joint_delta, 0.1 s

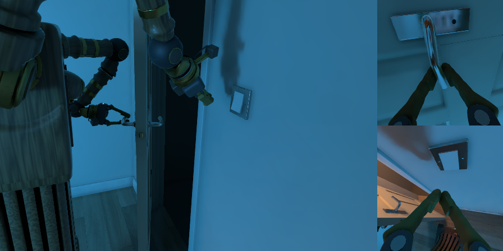R joints 158 15 12 134 -12 23 23, 483 -149 1209, 71 36 -61, 0 -86 -50, 0. L joints 94 22 -18 132 -51 118 -99, 355 304 1014, 93 -32 -18, -22 -7 -97, 8. Torso joints 534. Camera 152 -730 1373, 41 84 -35, 91 -42 5

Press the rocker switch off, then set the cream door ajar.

R500500500500500500500501 L498524492503462506473492
